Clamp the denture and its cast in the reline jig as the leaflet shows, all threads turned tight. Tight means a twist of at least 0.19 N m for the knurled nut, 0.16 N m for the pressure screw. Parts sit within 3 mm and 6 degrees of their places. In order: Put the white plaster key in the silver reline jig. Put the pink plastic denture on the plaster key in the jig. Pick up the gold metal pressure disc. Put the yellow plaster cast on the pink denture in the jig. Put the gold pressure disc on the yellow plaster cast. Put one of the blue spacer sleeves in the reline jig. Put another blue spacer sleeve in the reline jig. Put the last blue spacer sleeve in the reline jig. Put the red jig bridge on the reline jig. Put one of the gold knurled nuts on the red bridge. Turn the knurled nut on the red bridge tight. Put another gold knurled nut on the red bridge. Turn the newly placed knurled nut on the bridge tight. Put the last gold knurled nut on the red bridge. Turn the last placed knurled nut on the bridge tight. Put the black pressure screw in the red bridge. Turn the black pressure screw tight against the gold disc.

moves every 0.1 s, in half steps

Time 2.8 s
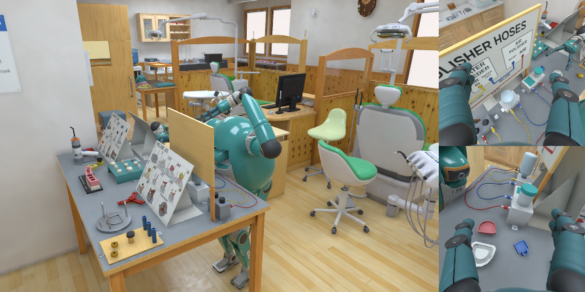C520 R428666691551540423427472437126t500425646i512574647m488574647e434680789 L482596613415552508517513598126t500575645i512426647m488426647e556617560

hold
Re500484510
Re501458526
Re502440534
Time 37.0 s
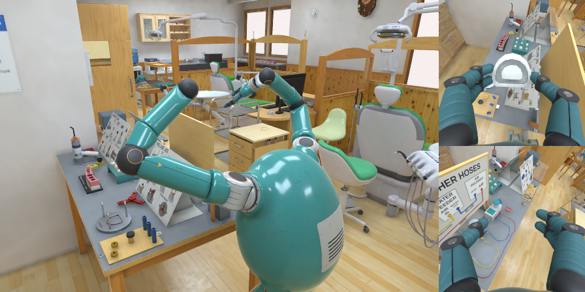C520 R516576617439557554546470584081t500450646i512548647m488548647e600584624 L440576541446557562573494568061t500539645i512463647m488460647e434585457

B514531455
B513528459
B511524465
B509518474
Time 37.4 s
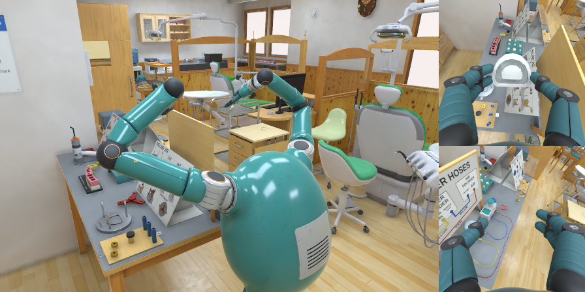C520 R518576617447557562557470577081t500450646i512548647m488548647e602584613 L432576552455558569581494558061t500539645i512463647m488460647e417585468

B505512484
B502505493
hold
hold
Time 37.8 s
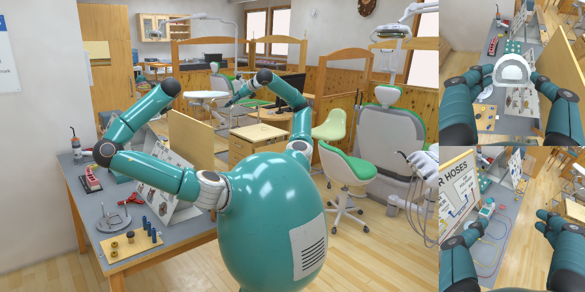C520 R519576617448557563559470575081t500450646i512548647m488548647e602584610 L432576554457557570583494556061t500539645i512463647m488460647e413585471

hold
hold
hold
hold
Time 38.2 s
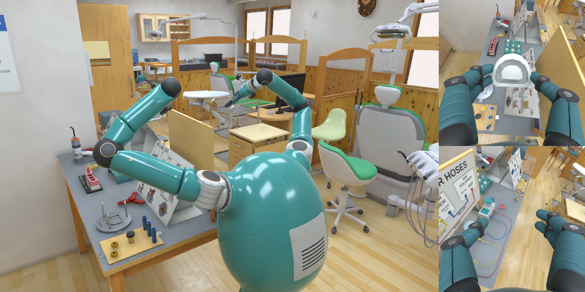C520 R518576617448557563558470575081t500450646i512548647m488548647e602584610 L431576554457557569583494556061t500539645i512463647m488460647e413585471

hold
hold
hold
L488520500498494490500
L475544498498488478500
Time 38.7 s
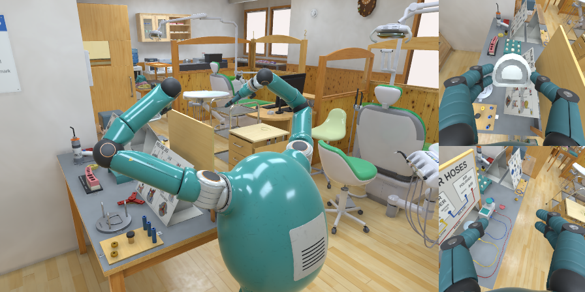C520 R518576617448557563559470575081t500450646i512548647m488548647e602584610 L431577554457559569581492557061t500539645i512463647m488460647e412586470

L459570499496480466500
L447588498494472458500
L443598498492466457500
L443600498490464457500
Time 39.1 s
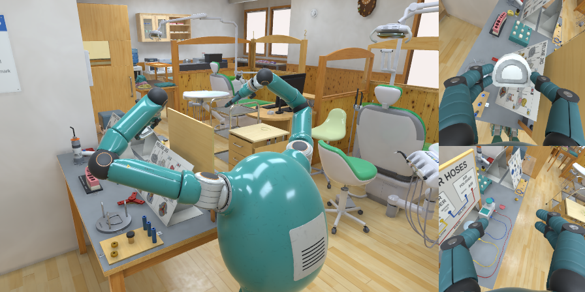C520 R518576617448557563558470575081t500450646i512548647m488548647e602584610 L420595553464573558564474573061t500539645i512463647m488460647e410593465

L443600498490464459500
L443598498489462461500
L443598498487460462500
L443600500487458464500
